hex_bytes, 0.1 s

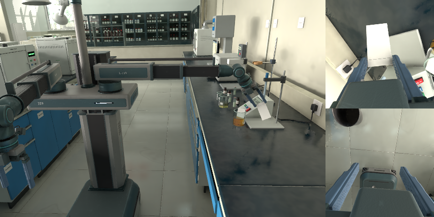R -486 468 590, 0 100 0, -100 0 6, 80. L 539 421 1185, 60 80 5, -74 53 41, 49. Camera 1446, -1 35 94, 100 3 0

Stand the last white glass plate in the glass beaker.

80080080080080080000079A81479E84D74790480D
